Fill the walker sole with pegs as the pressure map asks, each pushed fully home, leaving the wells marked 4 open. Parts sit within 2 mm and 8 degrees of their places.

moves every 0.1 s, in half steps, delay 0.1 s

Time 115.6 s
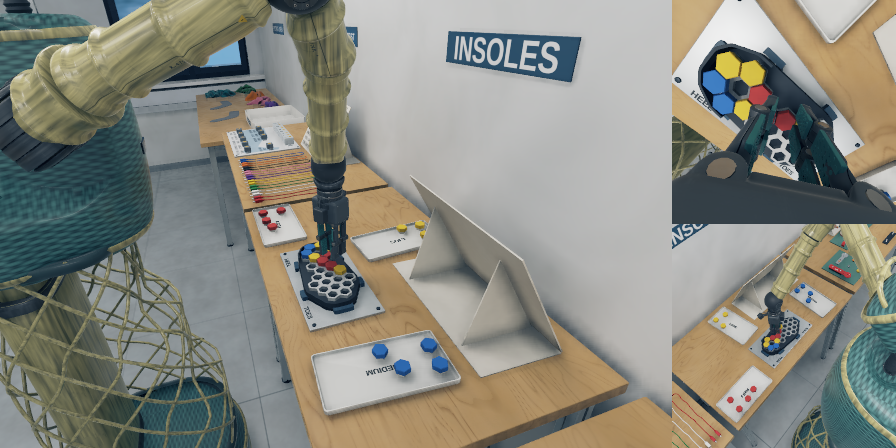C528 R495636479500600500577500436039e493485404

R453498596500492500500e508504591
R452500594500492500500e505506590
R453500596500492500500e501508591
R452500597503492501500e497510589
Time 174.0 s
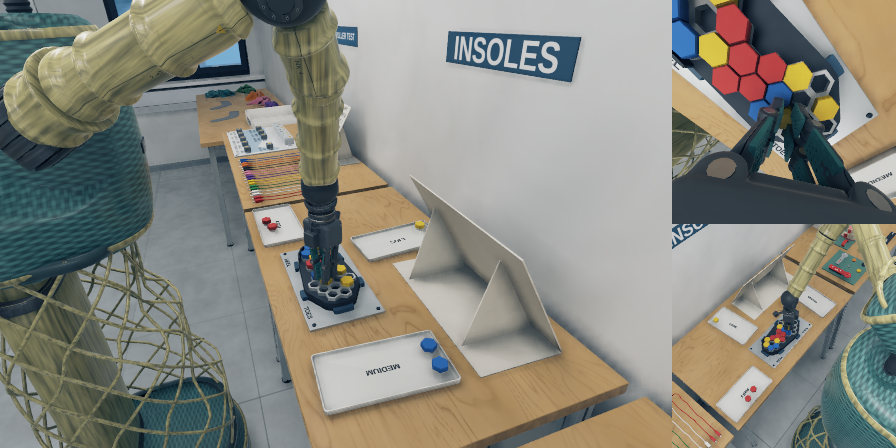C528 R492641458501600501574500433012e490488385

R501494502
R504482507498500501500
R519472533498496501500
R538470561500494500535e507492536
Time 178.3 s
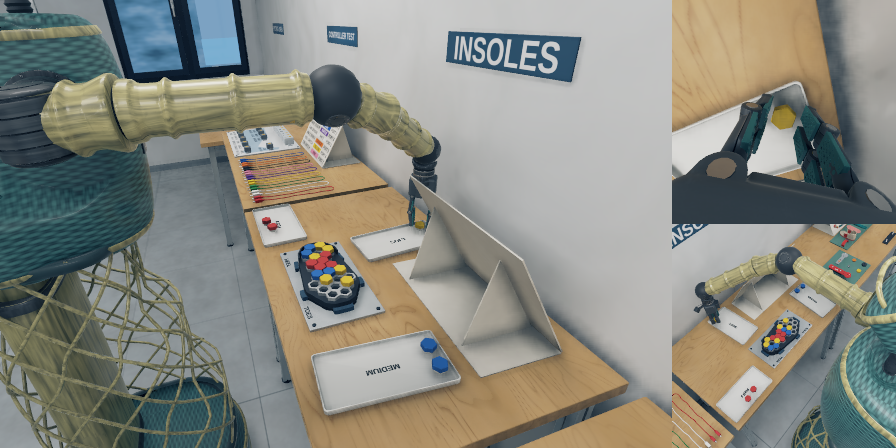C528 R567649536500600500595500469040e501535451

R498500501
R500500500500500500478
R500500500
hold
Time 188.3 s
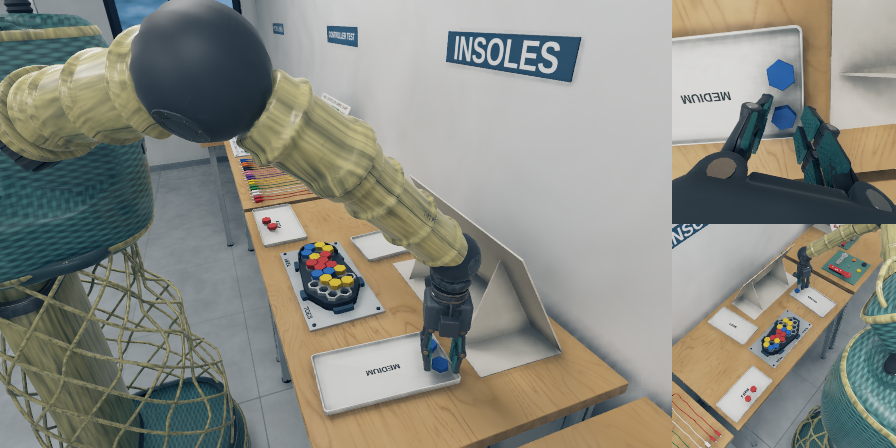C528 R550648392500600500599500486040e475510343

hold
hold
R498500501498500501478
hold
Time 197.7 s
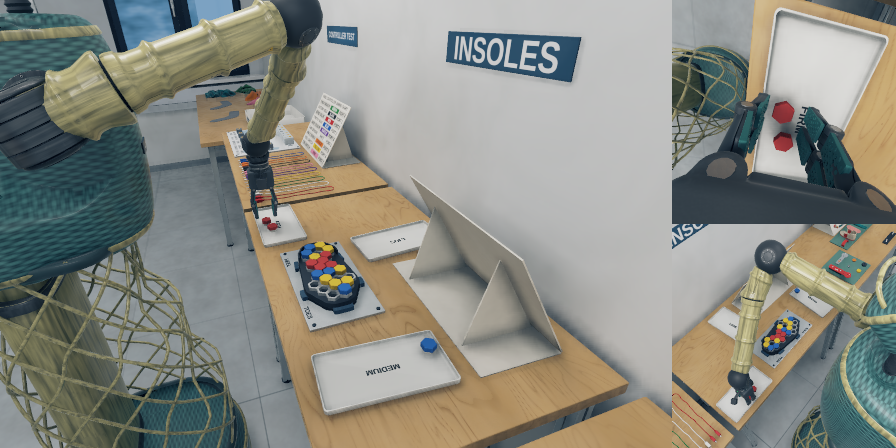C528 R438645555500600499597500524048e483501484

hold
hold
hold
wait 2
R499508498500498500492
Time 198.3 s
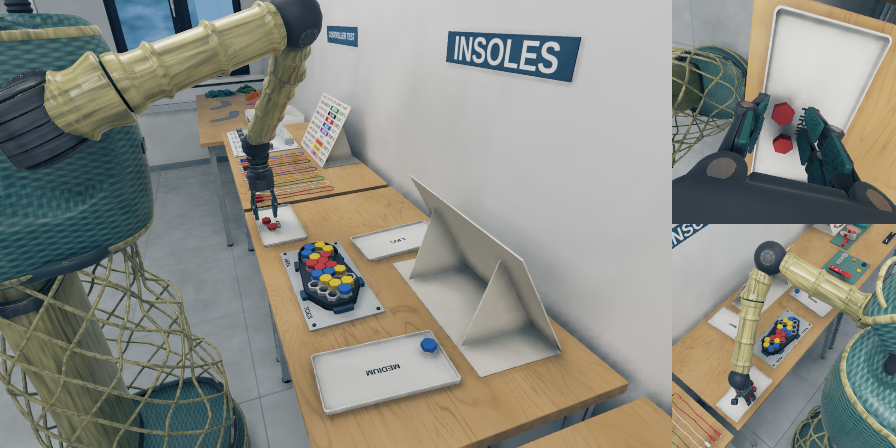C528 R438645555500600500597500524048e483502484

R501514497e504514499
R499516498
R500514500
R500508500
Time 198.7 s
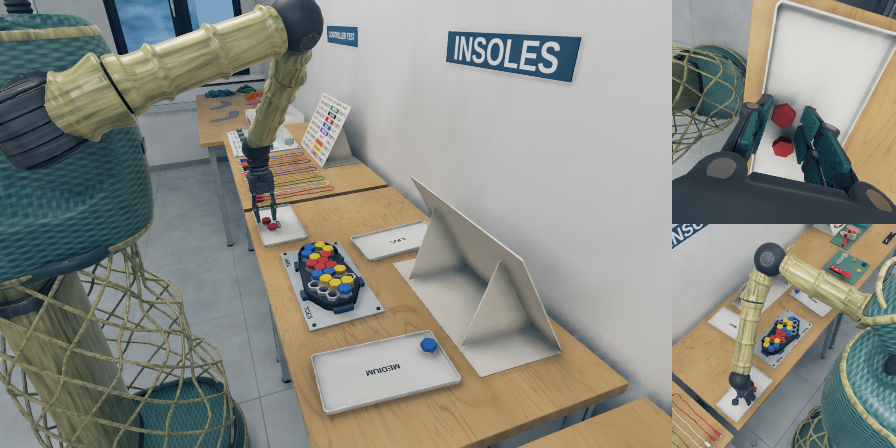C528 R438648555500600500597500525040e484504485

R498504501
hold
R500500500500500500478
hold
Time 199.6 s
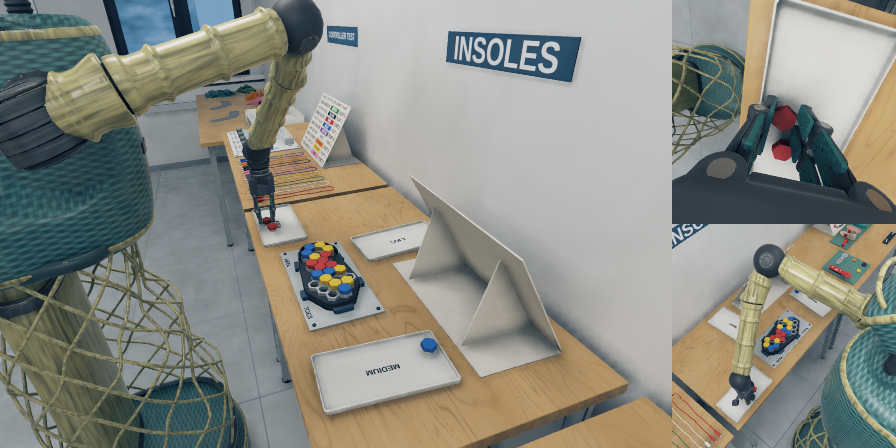C528 R438649555500600500597500525028e484505485

R499472498
R503450491500504500500e504464473
R510436479500510500500e509452456
R522438454500518500500e512446439
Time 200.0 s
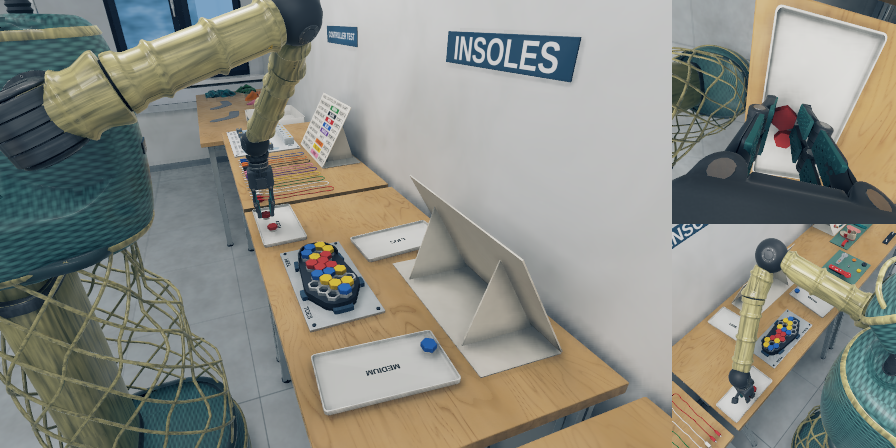C528 R438641553500600500597500522028e484500483

R533452427500524500500e517450424
R540472413500526500500e521460416
R543486409498524501500e520470419
R544496408498524501500e519476420
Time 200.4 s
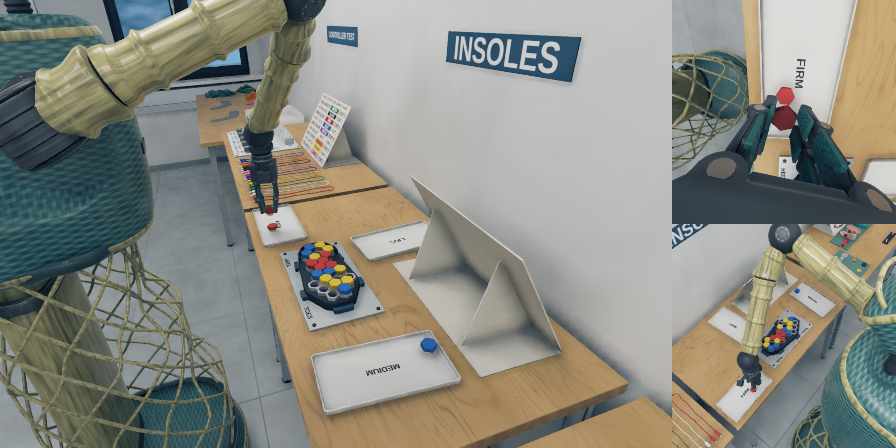C528 R446632537500600501600500505028e487489467

R544500408498526501500e516480420
R543500406498526501500e514484416
R543500406499524498500e513484412
R543500406499524498500e511486411
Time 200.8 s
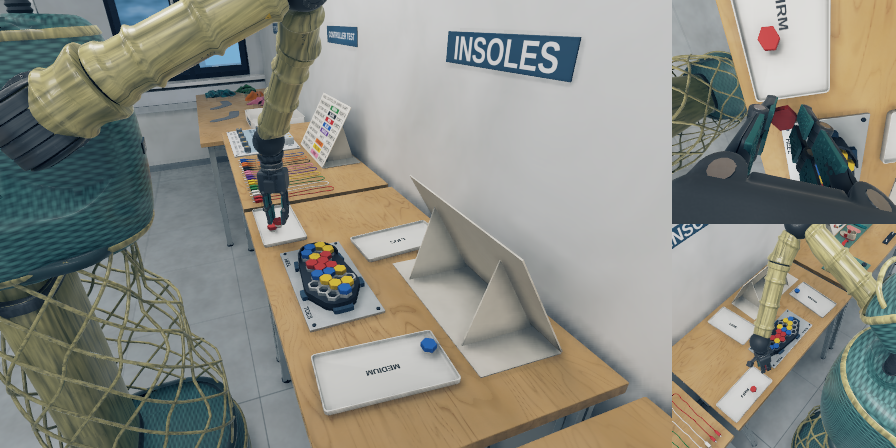C528 R456632517500600500599501486028e491484448

R543500406497526499500e508488411
R543500409497526499500e504488408
R543500409500526500500e499490405
R542500407500524500500e495492402
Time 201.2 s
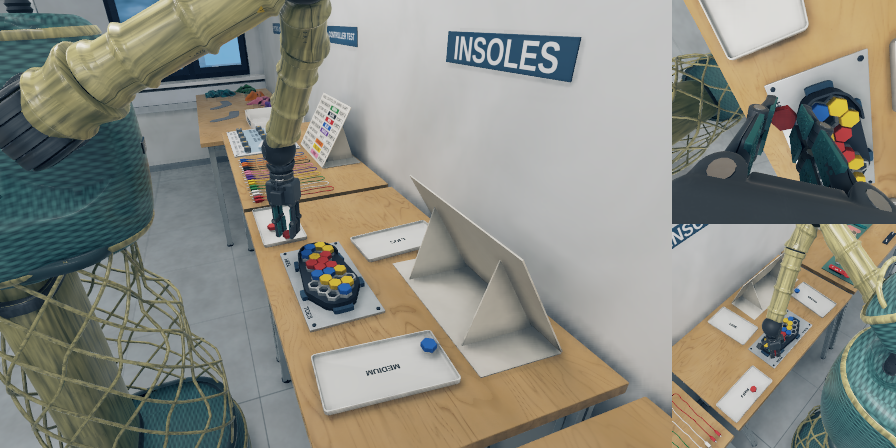C528 R466632496500600500594500467028e493482427

R543500406497524499500e492492405
R542500407497526499500e488494407
R543500409499526498500e484496405
R542502412499524498500e481498407
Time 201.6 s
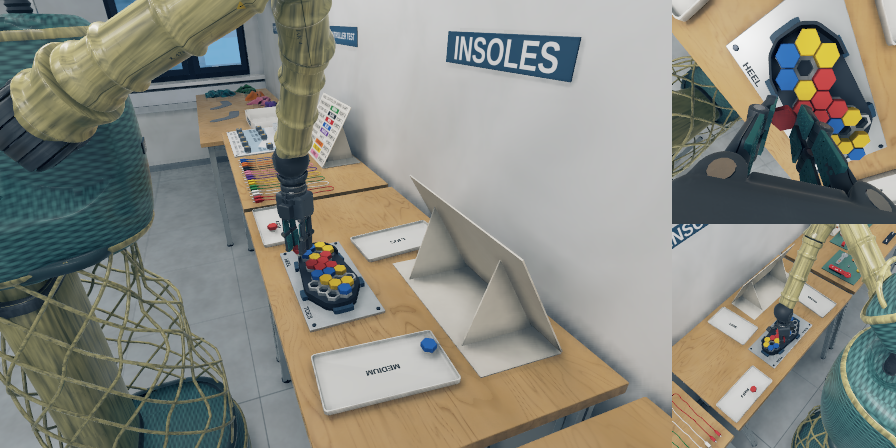C528 R475632475500600500586500449028e491480405

R538504417498524501500e481502417
R533508430498520501500e483504432
R525512447499516498500e489508452
R514514471499510498500
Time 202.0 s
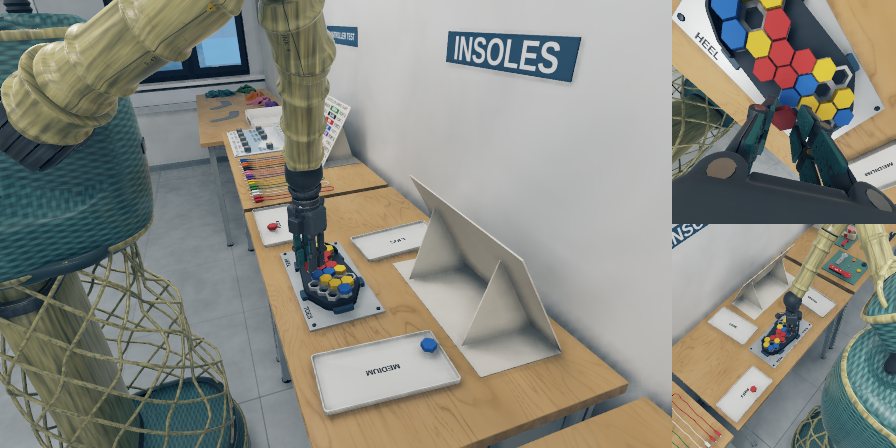C528 R484634458499600501576501436028e487481386

R507514488
hold
hold
hold
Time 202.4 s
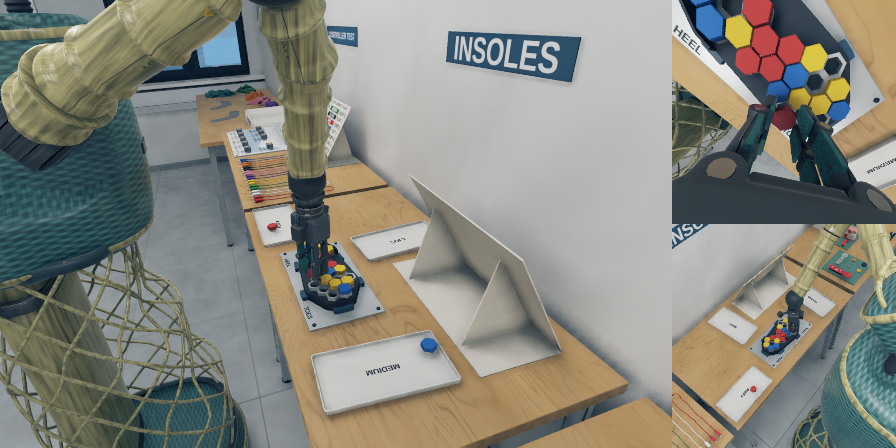C528 R485636455500600500574500433028e487483383

R498500501500502500500
hold
hold
hold
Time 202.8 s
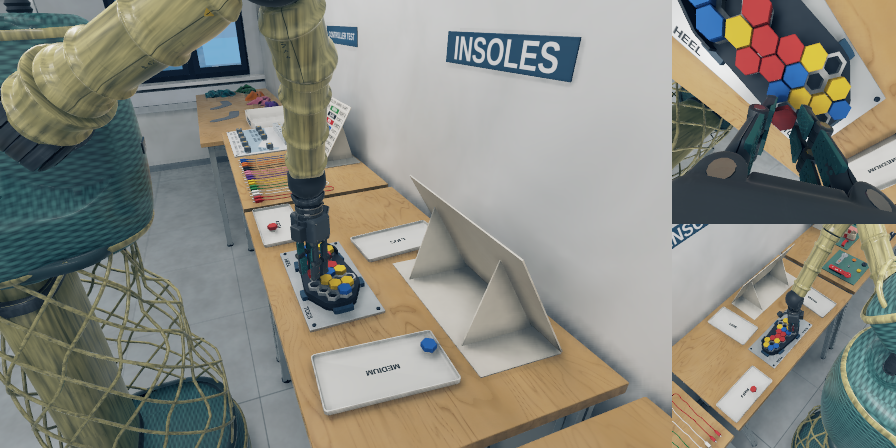C528 R485636455500600500574500433028e487483383

hold
R500508500
R500518500500498500500
R500518500
R500514500
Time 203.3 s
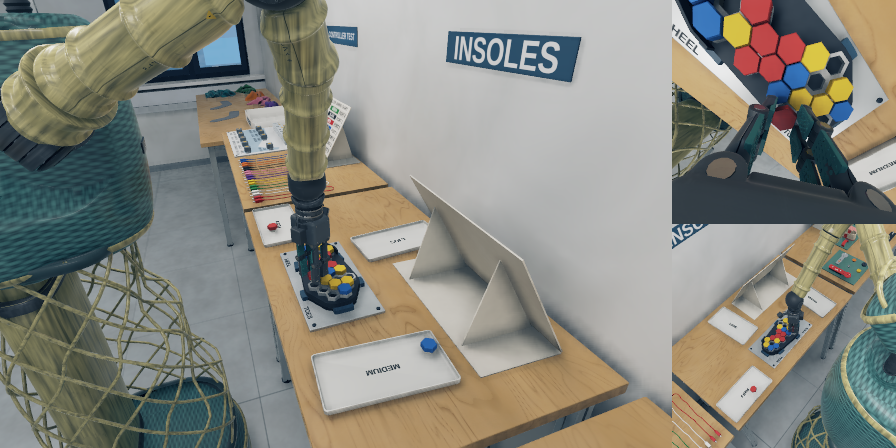C528 R485638455500600500574500433028e488484384

R498512501
R498510501
hold
R500502500500500500510
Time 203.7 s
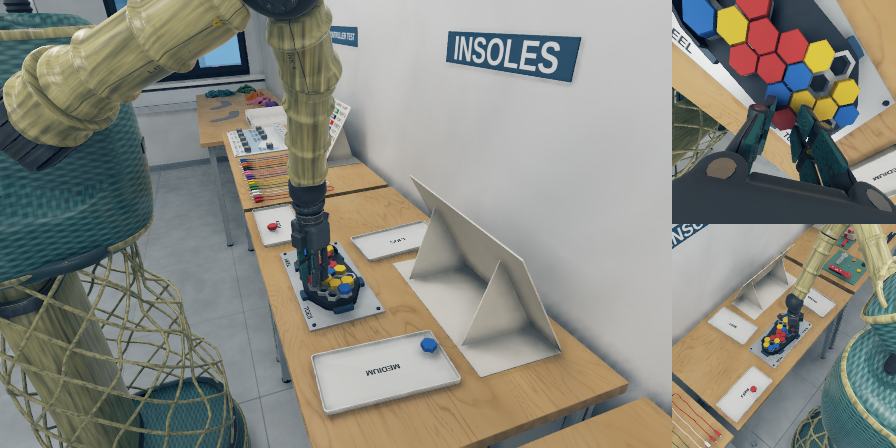C528 R485641455500600500574500433028e489486385

R500502500500500500508
hold
hold
hold
hold
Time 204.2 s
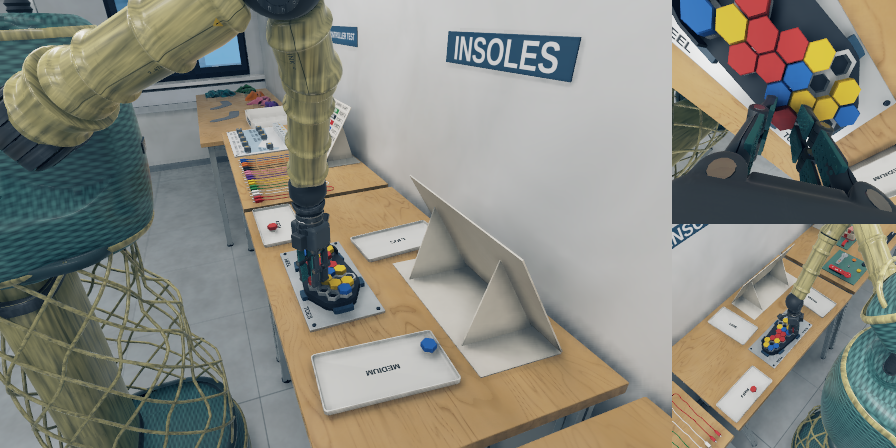C528 R485641455500600500575500433033e489486385

R499498503
R499494503
R498488501
hold
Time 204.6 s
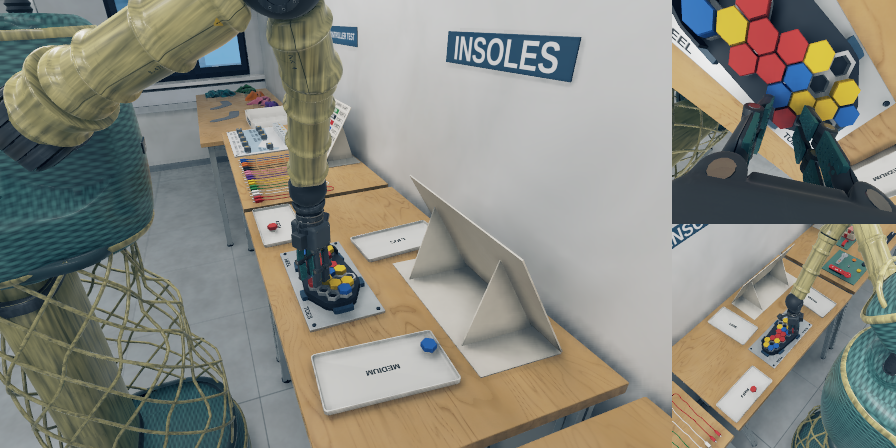C528 R485641455500600500574500433037e489486385

hold
R500500500500500500476
hold
hold
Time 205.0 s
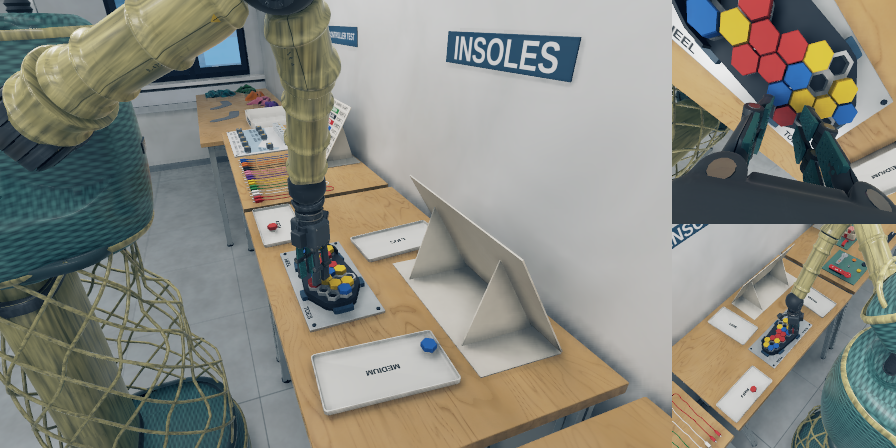C528 R485640455500600500575500433035e488485385

hold
hold
R500506500
R500512500e504514499
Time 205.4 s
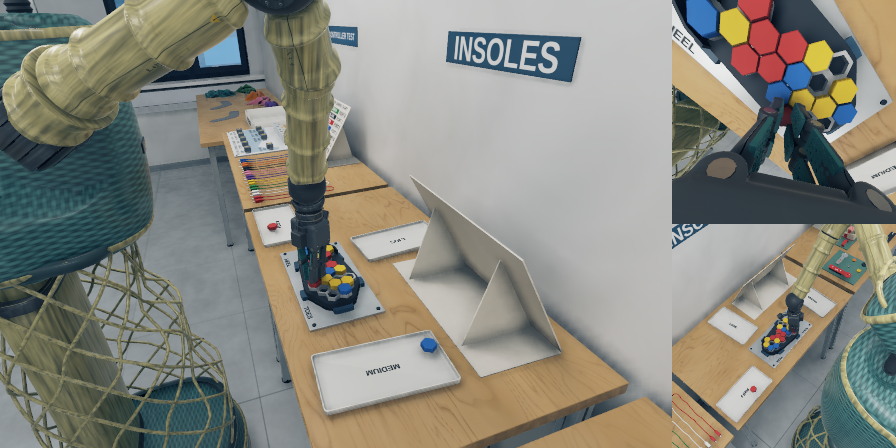C528 R485640455500600500575500433013e488485384

R500512500
R500510500
hold
hold
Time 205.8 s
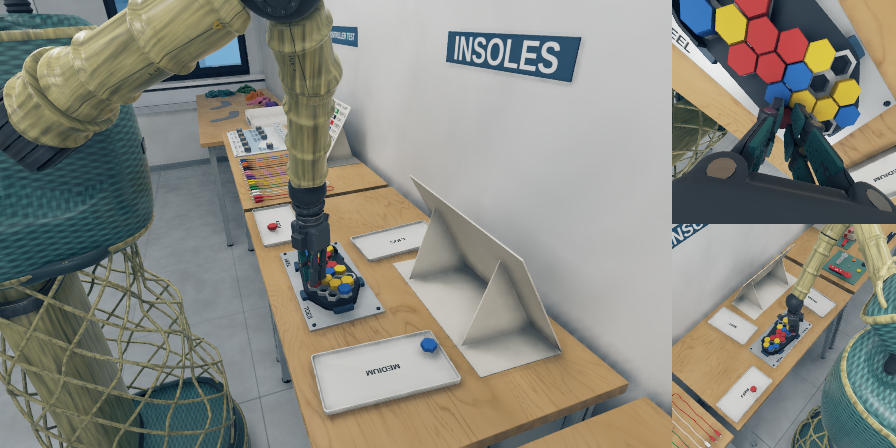C528 R485641455500600501575500433013e489487384

R500496500
R505484497
R524472482
R545468463500502500535e473480453
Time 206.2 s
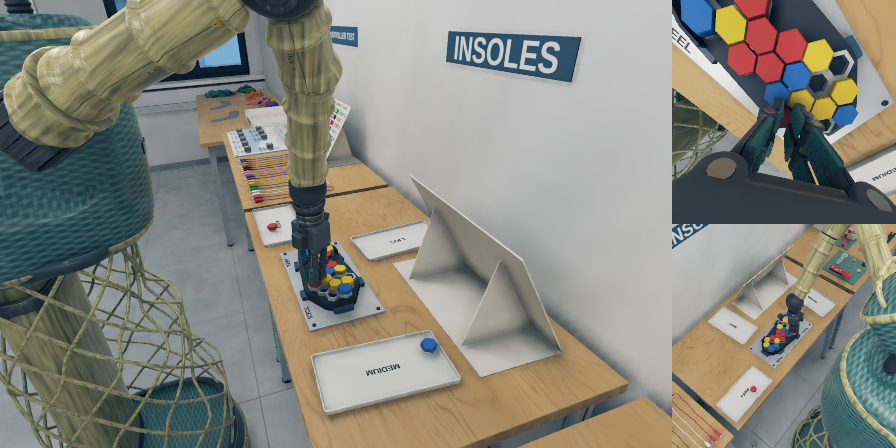C528 R485640455500600500575500433013e488485384

R565478447e472492440
R576490437498502501500e476502439
R579498435498502501500e479512444
R580498437500502500500e481516446
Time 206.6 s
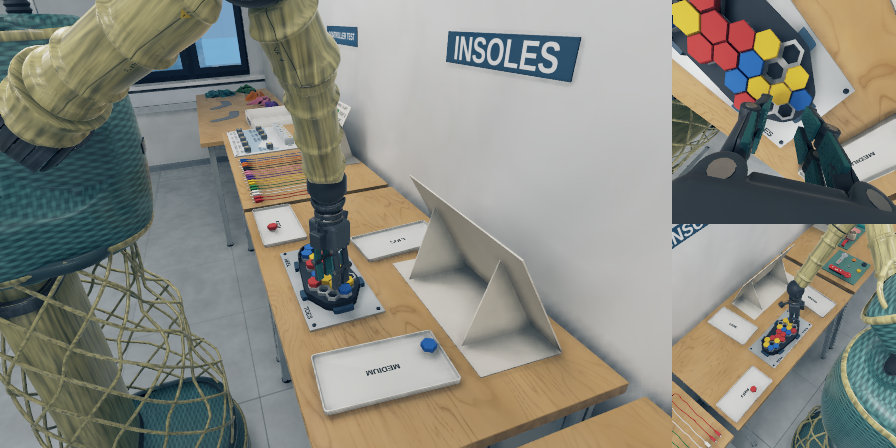C528 R499635444500600500574500432048e482483372

R577498439499504498500e483522449
R578498436
R579502435
R580502437500502500500e489524466
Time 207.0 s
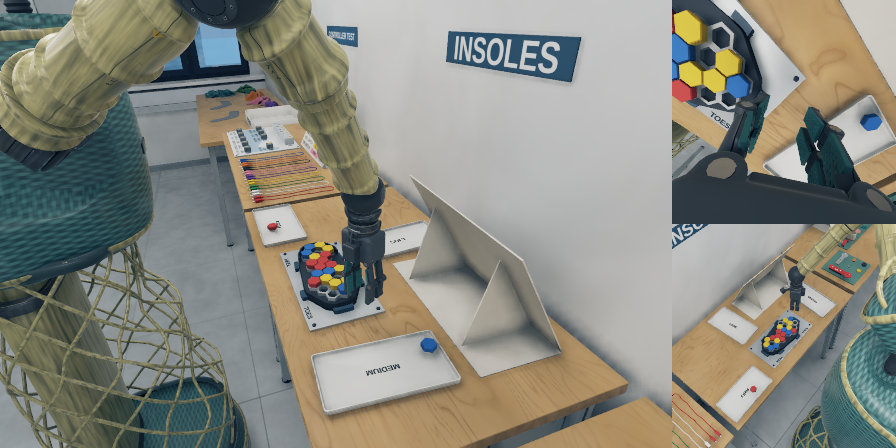C528 R517635430500600500572500431048e478488360

R579502438e491532465
R579504438e496532472
R575510440e501530483
R567520446e505534489
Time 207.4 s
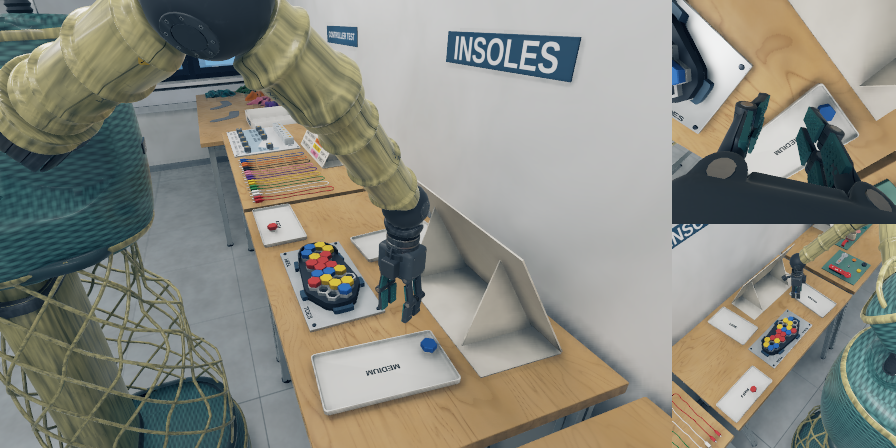C528 R535636415499600501572501430048e476494352

R551530461e511534498
R531536474e515532504
R514532488
R503522498
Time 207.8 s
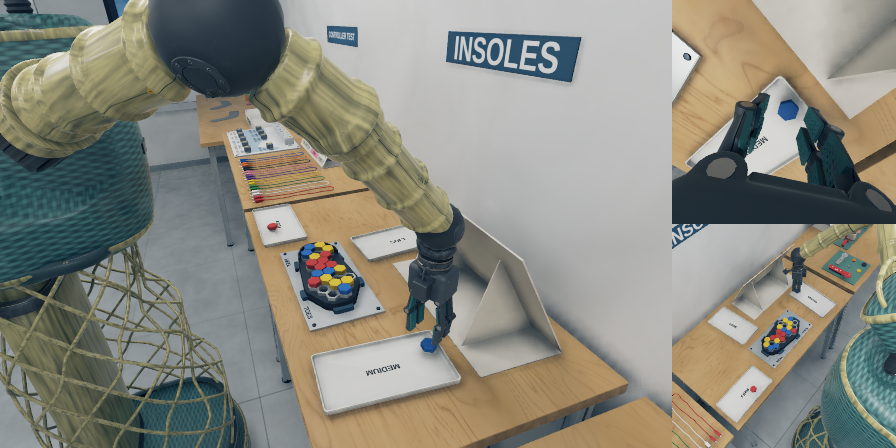C528 R547642406499600500572501430048e478502351

hold
hold
R497500502
hold
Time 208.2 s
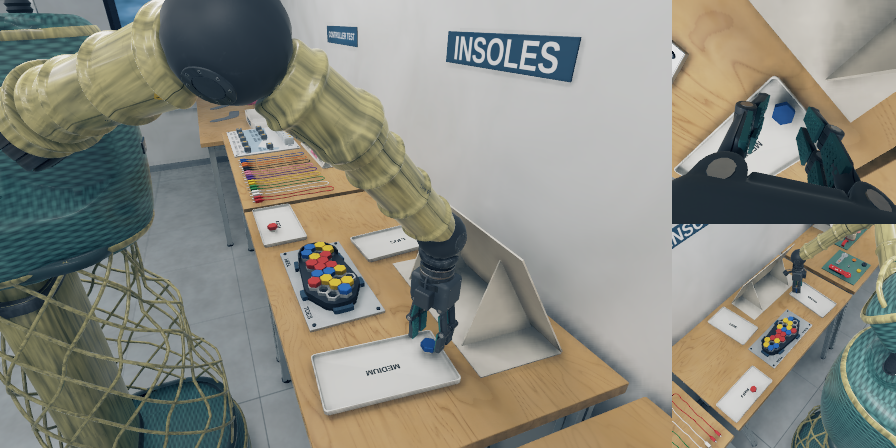C528 R547645405500600500572500430048e479504352

hold
hold
R498506501500500500492
R498514501
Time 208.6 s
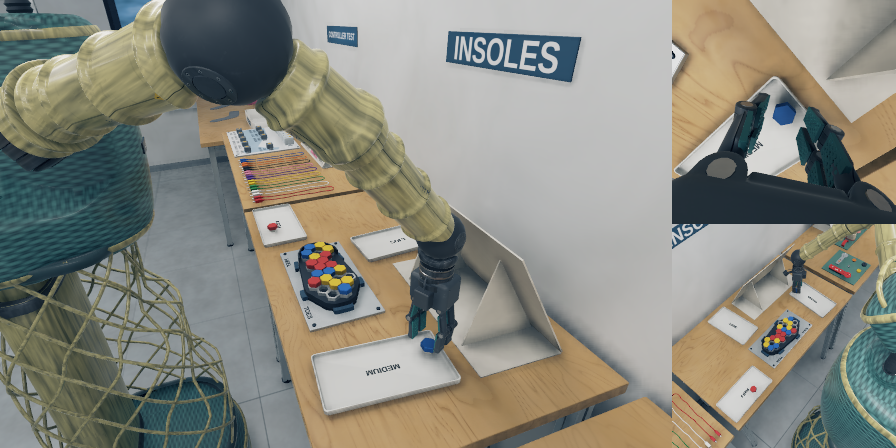C528 R547645406500600500572500430048e479504352

R500516500
R501512502500498500500
R499506503
R498502501
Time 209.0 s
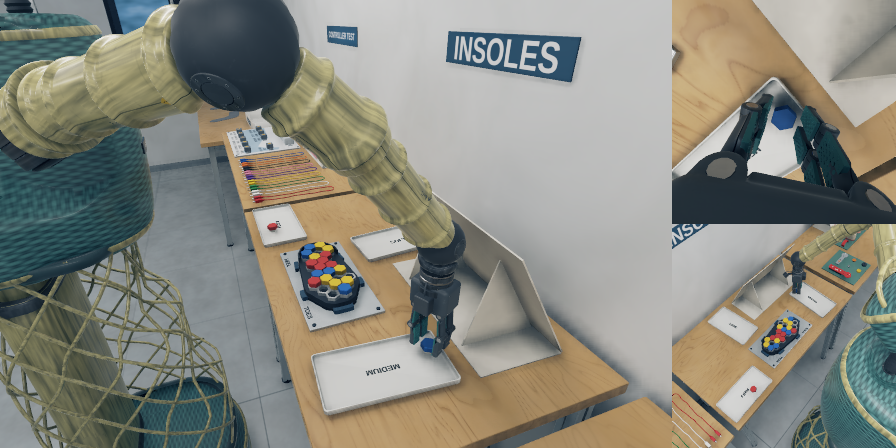C528 R547649406500600500572500431040e481505353

hold
R498500501500500500478
hold
hold
hold
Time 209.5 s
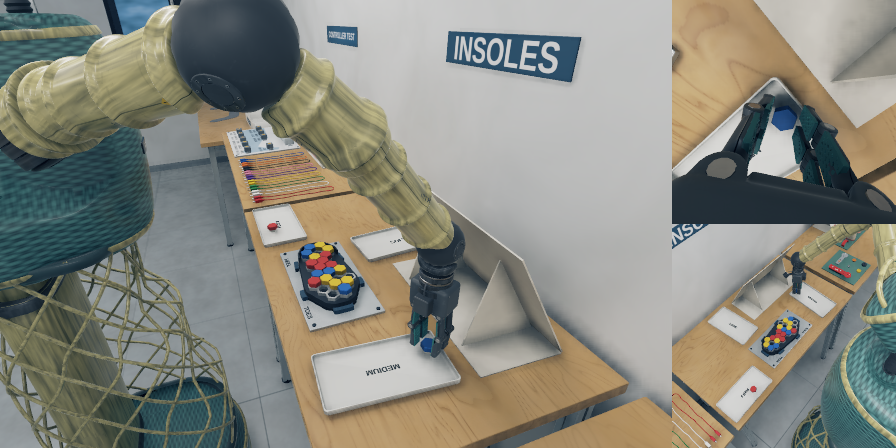C528 R547649406500600500572501431029e481506353

hold
hold
R500486500
R498468501
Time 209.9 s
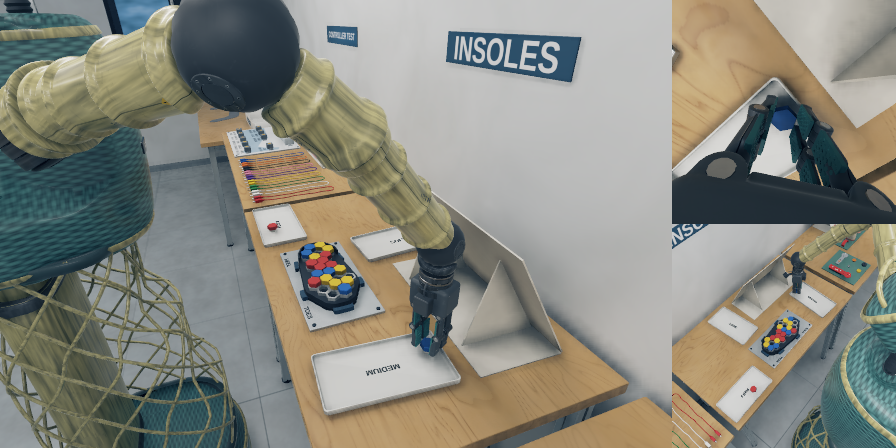C528 R547649406500600500572501431028e481506353

R488444511e481468486
R472430523e476458485
R450436543e478454493
R429456559e486452507
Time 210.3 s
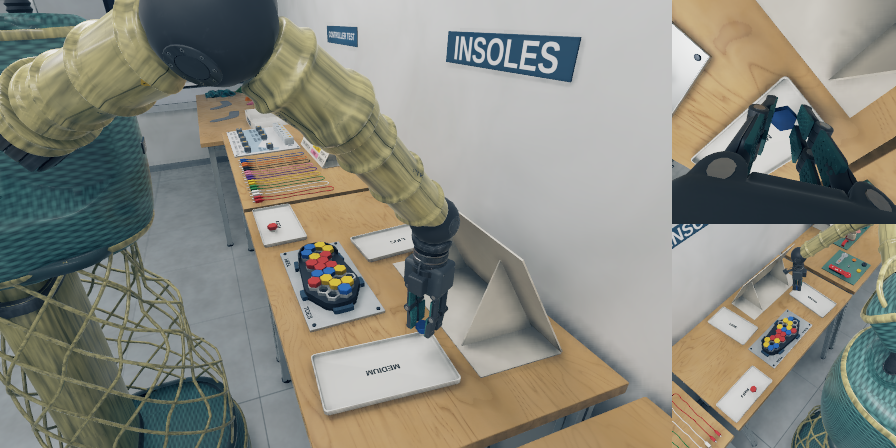C528 R543637409500600501572500431028e477499350

R417478567498500501500e497458521
R415490571e504466528
R412498570e509470535
R411500569500498500500e512472540
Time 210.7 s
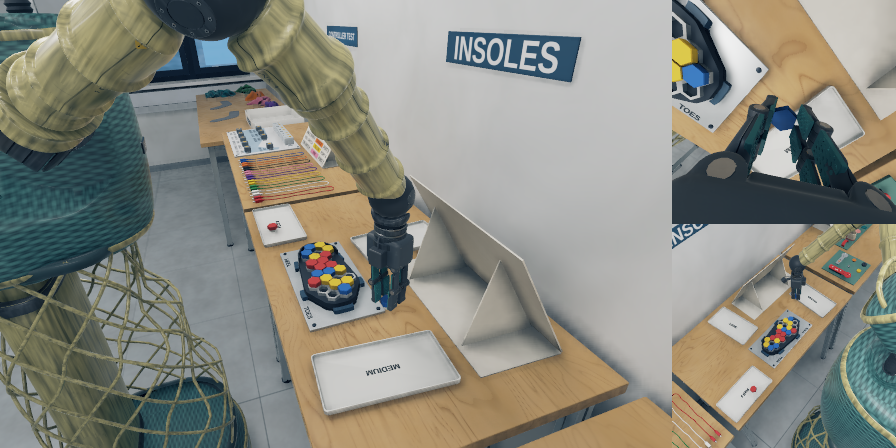C528 R525632423500600500572500431028e476489354

R414498569e514474543
R415498571501498502500e516476549
R414500569501498502500e518482553
R419502566e521484556
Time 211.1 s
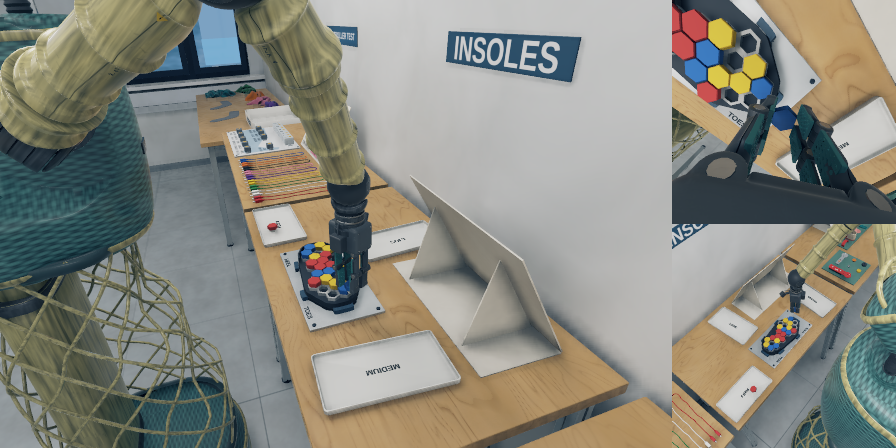C528 R506632438501600500573499432028e479483365

R431506555501498502500e522492555
R445512544e520500544
R467516527e514508529
R488516511e510510515
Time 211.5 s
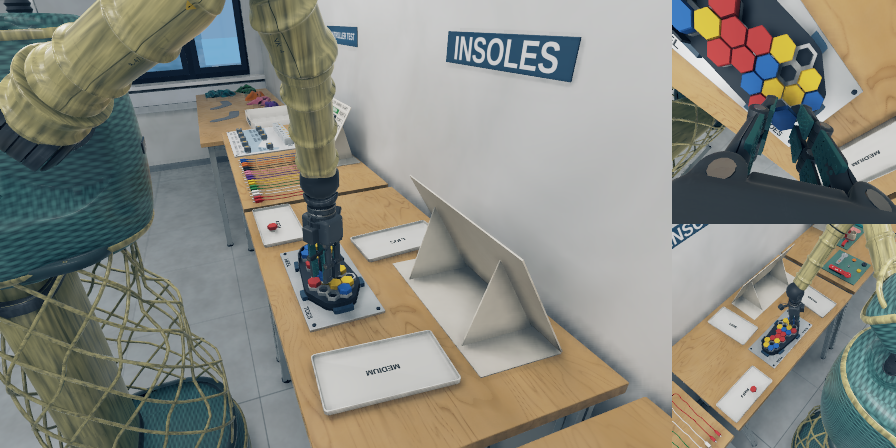C528 R492634450500600500574500433028e483481377

R497510502500500500500e506508506
Re503504501
hold
hold
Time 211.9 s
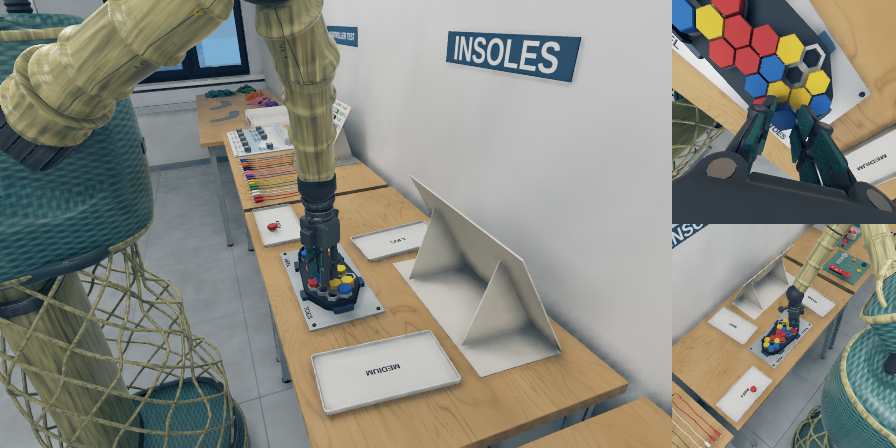C528 R491636450500600500574500433028e485482379

hold
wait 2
R498508501500498500500
R498516501
R500518500
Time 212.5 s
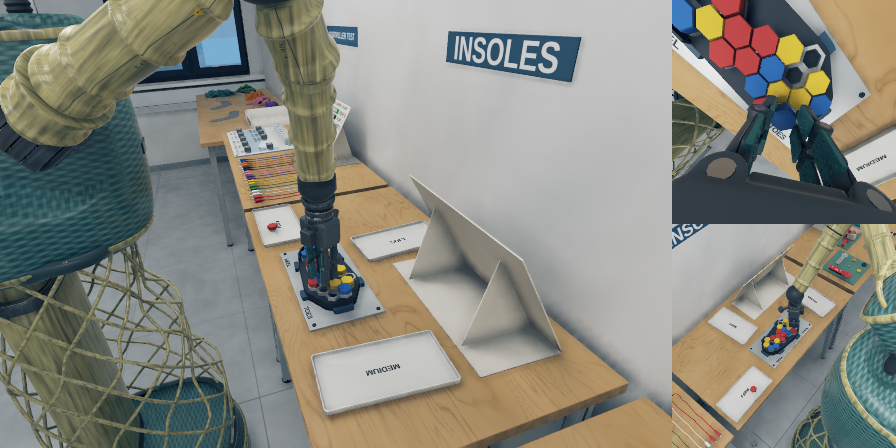C528 R491637450500600500574500433028e485483379

R500516500
R499512498
R498508501
R498504501
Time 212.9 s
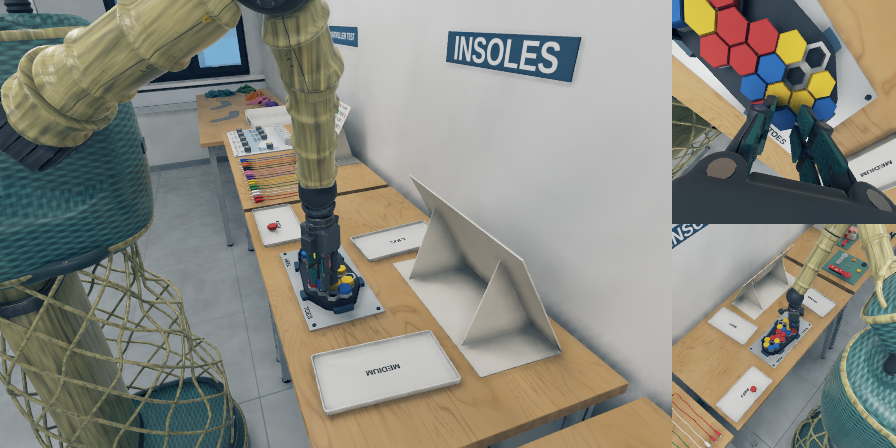C528 R491641450500600500574500433028e487485381

R500502500500500500510
R500502500500500500508
hold
hold
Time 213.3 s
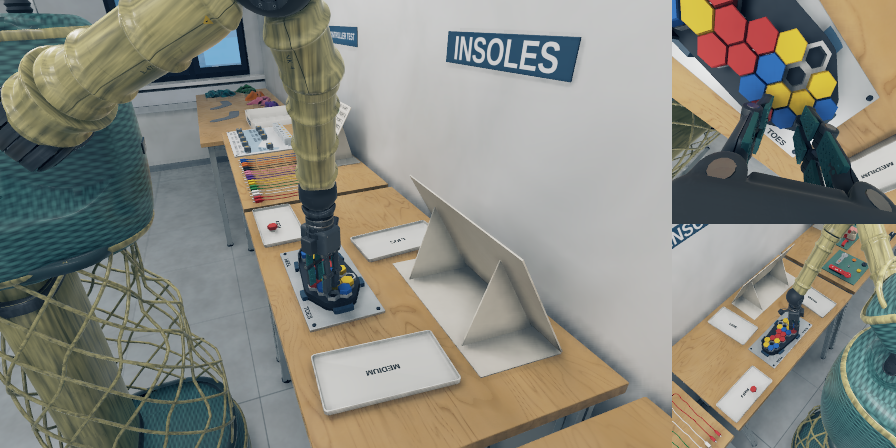C528 R491641450500600500575500433038e487485381

R498498501
R498494501
R500488500
R500490500
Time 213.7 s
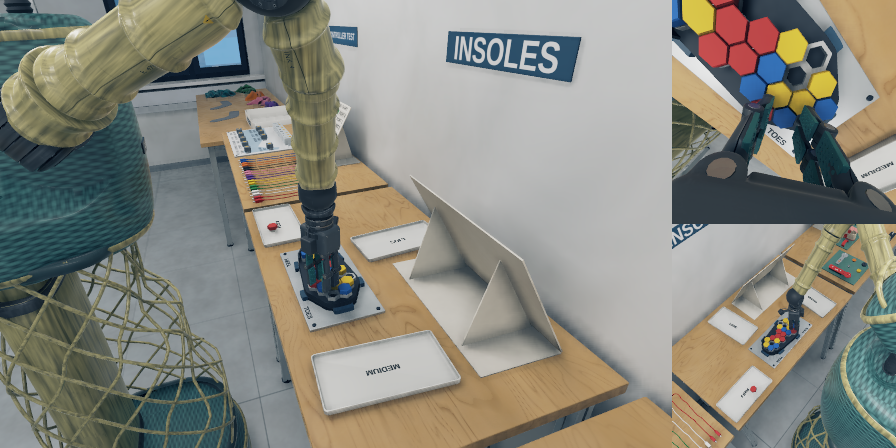C528 R491641450500600500575500433037e487485381

hold
hold
R501500502500500500476
hold
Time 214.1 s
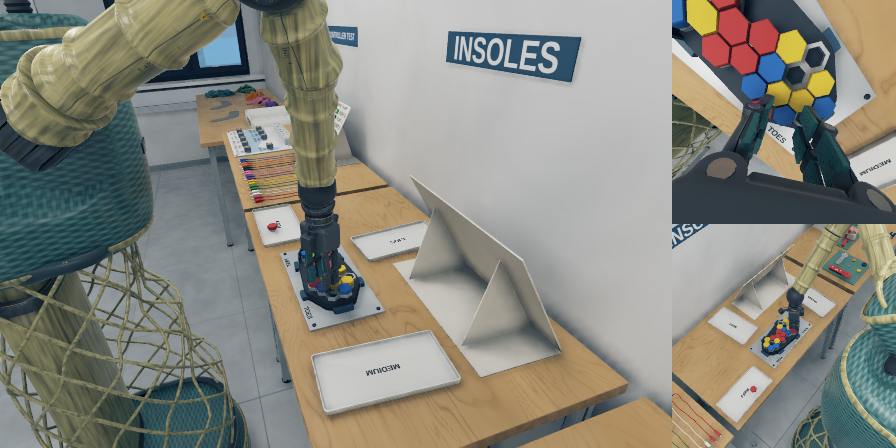C528 R491640450500600500574500433037e486484381

R498500501
hold
R498502501
R500508500
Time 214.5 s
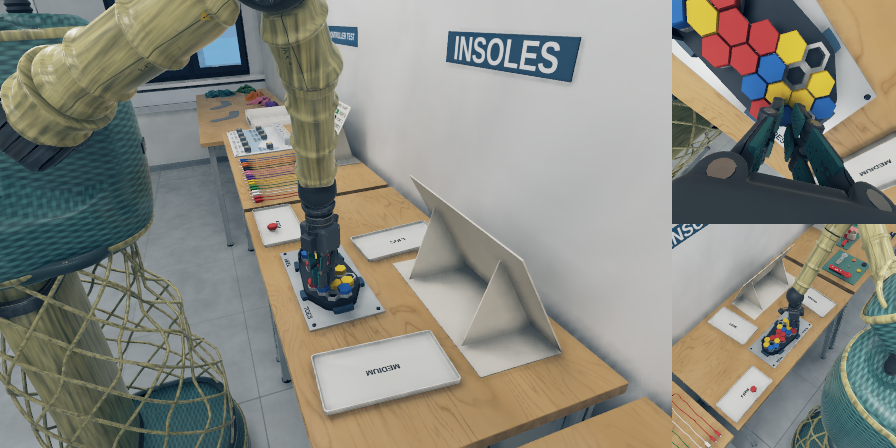C528 R491640450500600500574500433013e487484381

R500512500
R500512500e504512499
R498508501e503510498
hold
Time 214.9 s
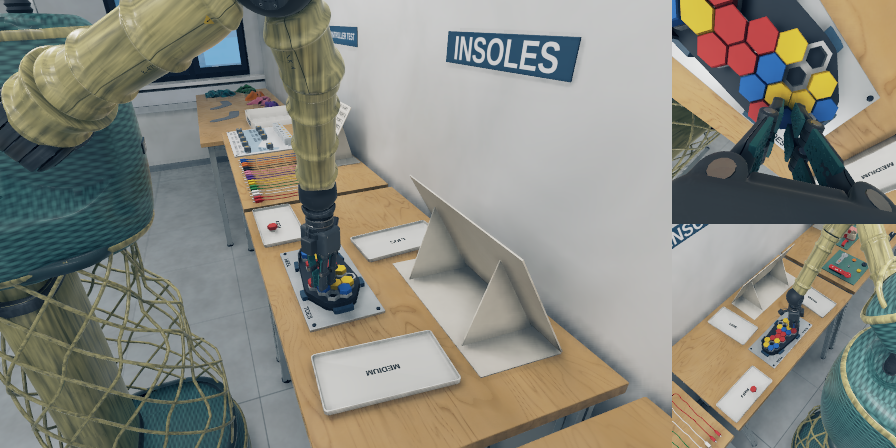C528 R491641450500600500575500433013e487486381

hold
R500506500
hold
R498500501
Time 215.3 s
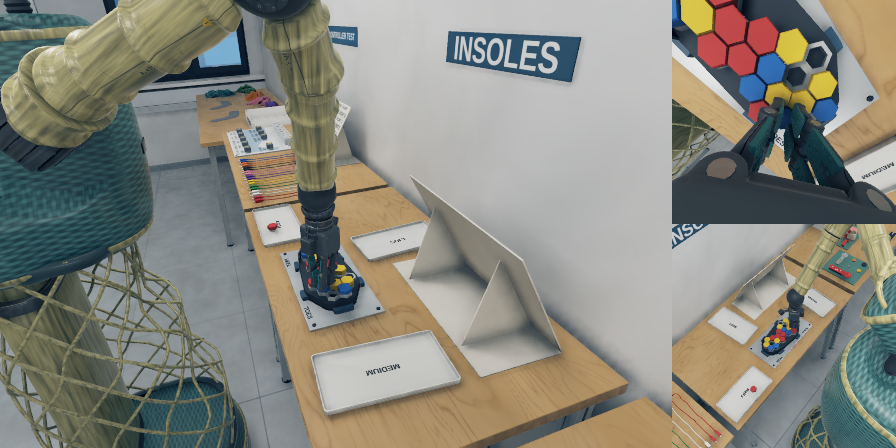C528 R491641450500600501574500433012e487486380

R498488501
R492476517498498501500
R478468546500496500500e502480532
R466474571500492500535e511486555
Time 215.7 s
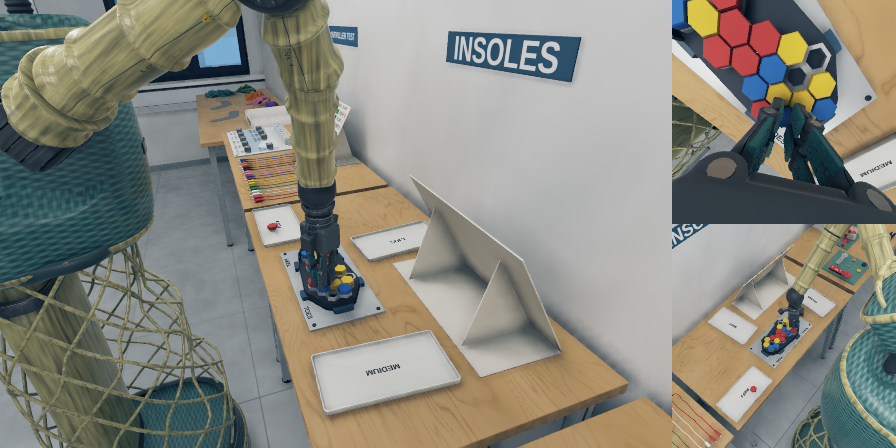C528 R490639451500600500575500434013e487484381

R460486587500490500500e519492579
R455494595500488500500e522500591
R455496595500486500500e521502592
R454498593500488500500e517506594
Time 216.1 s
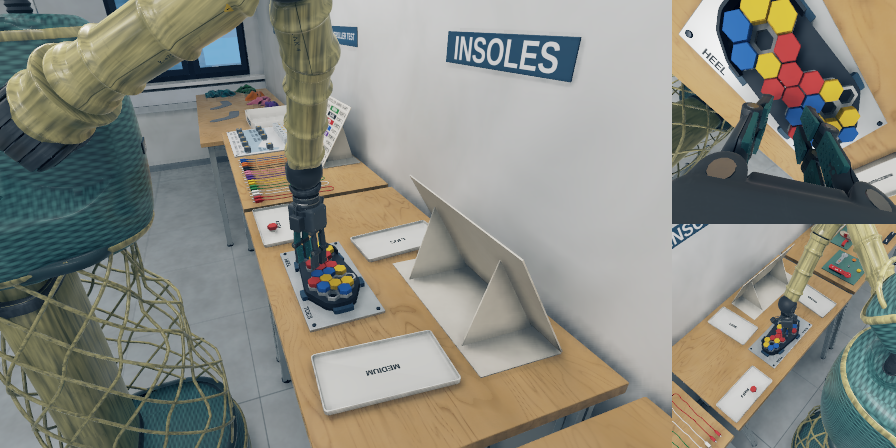C528 R481635469500600500579500439048e490482398

R453498596502488499500e514508597
R453500596503488501500e510508594
R455500595501488502500e506510595
R456500592500488500500e502512593
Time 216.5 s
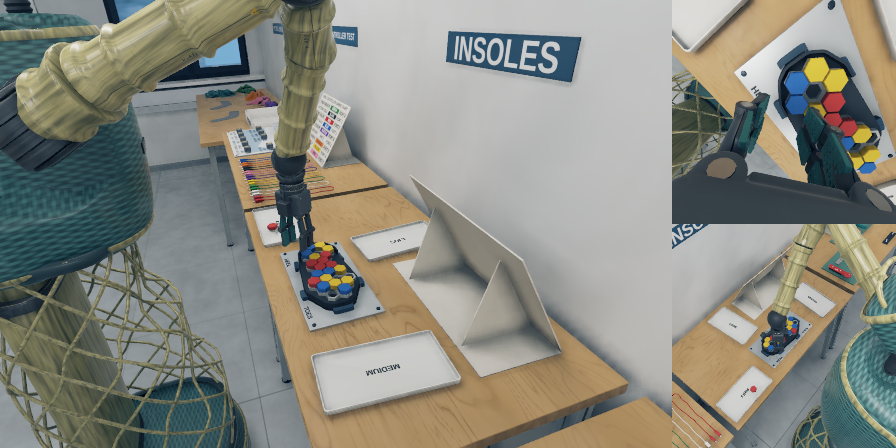C528 R471635490500600500585500447048e493483420

R454500593502486499500e497512593
R455498595503486501500e494510588
R453500596501488502500e493512587
R455500595500488500500e489516589
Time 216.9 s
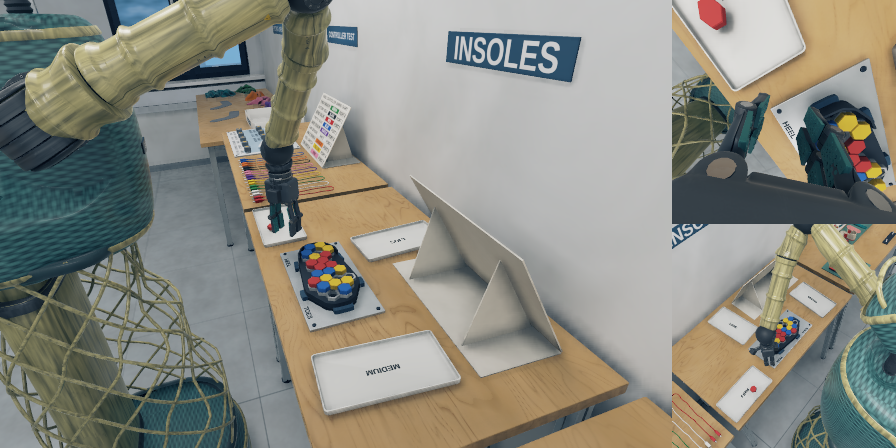C528 R461635511500600500590500456048e493485441

R454502593500488500500e486518587
R455508590503488501500e485524582
R457518587503488501500e484530580
R466528571500488500500e487536571
